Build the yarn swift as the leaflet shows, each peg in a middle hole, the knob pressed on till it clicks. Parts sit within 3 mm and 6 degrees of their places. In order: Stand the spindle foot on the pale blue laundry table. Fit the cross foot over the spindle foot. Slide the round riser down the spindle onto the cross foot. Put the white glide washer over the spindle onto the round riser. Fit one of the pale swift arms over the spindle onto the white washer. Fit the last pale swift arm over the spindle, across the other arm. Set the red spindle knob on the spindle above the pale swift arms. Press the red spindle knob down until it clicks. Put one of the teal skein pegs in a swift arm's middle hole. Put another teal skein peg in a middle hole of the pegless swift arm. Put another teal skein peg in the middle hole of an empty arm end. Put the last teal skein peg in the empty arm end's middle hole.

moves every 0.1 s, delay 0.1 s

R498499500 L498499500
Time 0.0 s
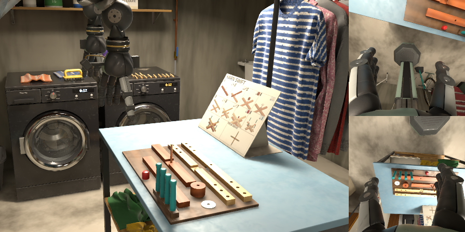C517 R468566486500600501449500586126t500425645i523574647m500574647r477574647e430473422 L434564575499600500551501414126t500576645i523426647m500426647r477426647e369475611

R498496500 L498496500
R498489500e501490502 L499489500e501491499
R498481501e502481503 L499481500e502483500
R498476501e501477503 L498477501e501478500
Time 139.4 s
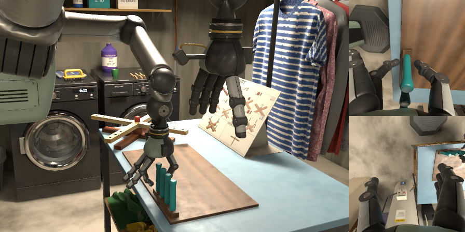C517 R526551418500600501463499593126t500425645i523574647m500574647r477574647e478459361 L492631507499600500593501538030t500525645i523400632m500477647r477400632e466521565

Lt500495500m500505500
Lt500495500m500505500
Lt500495500m500505500
Lt500495500m500505500
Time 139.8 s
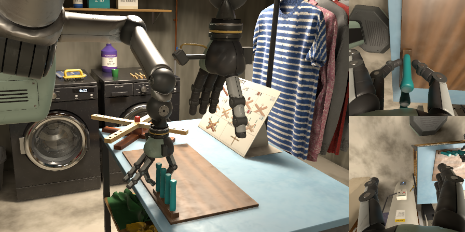C517 R526551418500600501463499593126t500425645i523574647m500574647r477574647e478459361 L492631507499600500593501538019t500519645i523400632m500483647r477400632e466521565

Lt500495500m500502500
Lt500492497i500498498m500513495r500498498
Lt500483492i500501501m500527486r500501501
Lt500476487i500504503m500538476r500504503
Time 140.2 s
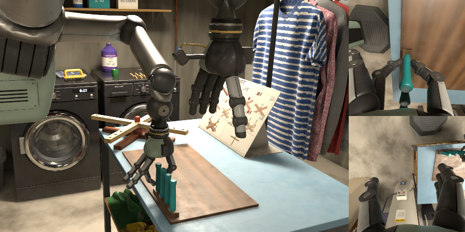C517 R526551418500600501463499593126t500425645i523574647m500574647r477574647e478459361 L492631507499600500593501538014t500516645i523400632m500484647r477401632e466521565

L499496501i500506505m500537477r500506505
L499488501t500476488i500507505m500538477r500507505
L497479504t500477488i500507505r500507505
L493471512e491478512
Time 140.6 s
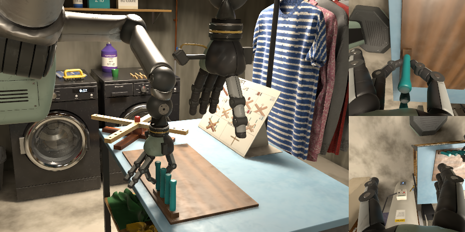C517 R526551418500600501463499593126t500425645i523574647m500574647r477574647e478459361 L492629507499600500593501538011t500515644i523406636m500486646r477406636e466520565

L487469524i500506504r500505503
L481476537500500501500
L477485545r500504502
L475492548r500504502
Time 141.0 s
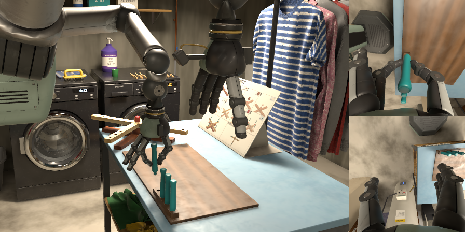C517 R526551418500600501463499593126t500425645i523574647m500574647r477574647e478459361 L488617517499600500593501538011t500515644i523413641m500486646r477413641e459511575

L476496548r500504502e461493532
L476497548r500505502
L475498548500501501500
L475499548r500504502
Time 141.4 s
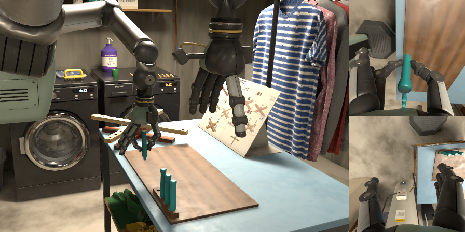C517 R526551418501600501463499593126t500425645i523574647m500574647r477574647e478459361 L478615539499600499593501538011t500515644i523414642m500486646r477417643e441508591

L476498548501500501500
L475498548e456498516
L476497548e455498513
L476497548500500501500e454502511
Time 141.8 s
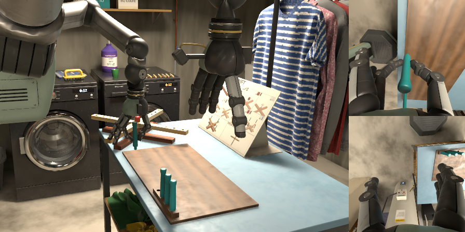C517 R525551418500600501463499593126t500425645i523574647m500574647r477574647e478459361 L468614560498600500593502537011t500515644i523414642m500486646r477421645e420508601

L475498548e456504508
L475498547
L476498547
L475498547501499501500
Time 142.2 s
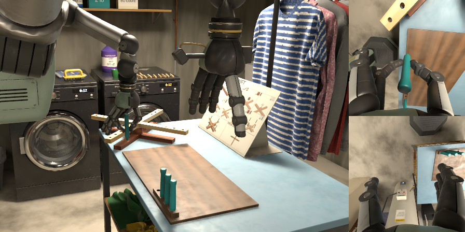C517 R525551418501600501463499593126t500425645i523574647m500574647r477574647e478459361 L459614581497600499593503537011t500515644i523414642m500486646r477421645e399509606

L476497547
L476497547500500501500
L475498547
L476498546
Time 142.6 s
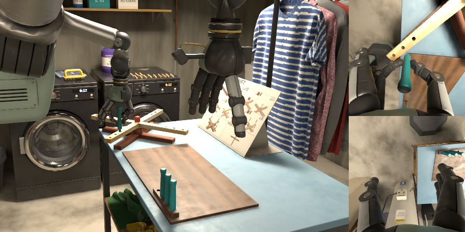C517 R525551418500600501463499593126t500425645i523574647m500574647r477574647e478459361 L449613603496600499593504537011t500515644i523414642m500486646r477421645e384513606

L476497546
L476497547
L476497546501500501500
L476497546
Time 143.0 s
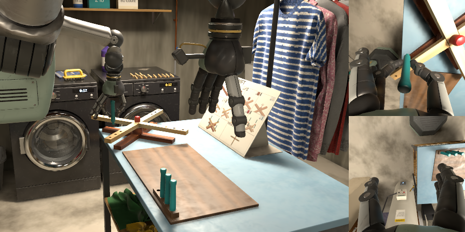C517 R525551418500600501463499593126t500425645i523574647m500574647r477574647e478459361 L439612625496600499593504537011t500515644i523414642m500486646r477421645e377516605

L477497546
L476498546
L476498546500500501500
L477499544
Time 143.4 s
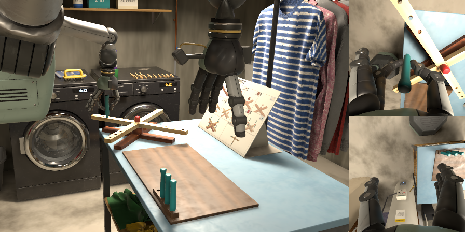C517 R525551418501600501463500593126t500425645i523574647m500574647r477574647e478459361 L430612646496600499593505537011t500515644i523414642m500486646r477421645e378516605

L481500539
L485502529
L491502517
L495500506
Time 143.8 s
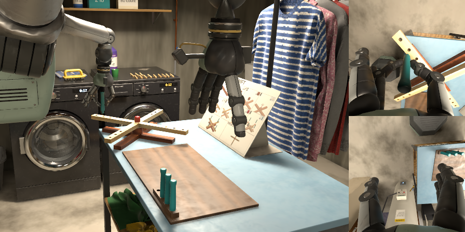C517 R525551418501600501463500593126t500425645i523574647m500574647r477574647e478459361 L422613664495600498593506537011t500515644i523414642m500486646r477421645e388516606

hold
hold
L500499499501500500500
L500499499
